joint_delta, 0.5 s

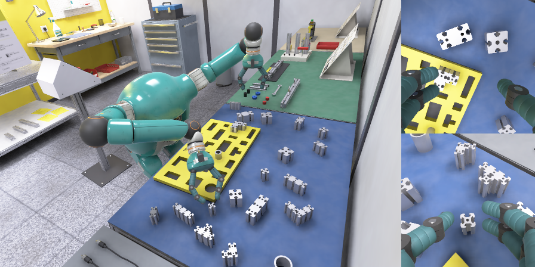R joints 143 70 -104 117 -124 87 20, 633 -240 71, 67 -38 -64, -50 -87 0, 31, tips 0 -25 146, 12 24 146, -12 24 147. L joints 156 93 -83 110 -57 111 88, 421 286 210, -1 0 -100, 84 54 -1, 67, tips 0 43 145, 12 -41 147, -12 -41 147. Torso joints 259. Base. Camera 1031 -585 655, -64 55 -55, 70 71 -11

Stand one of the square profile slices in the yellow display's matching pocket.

R495491568202894468164501t500500500i500500500m500500500 L500500500499500500500501t500501500i500500500m500499500
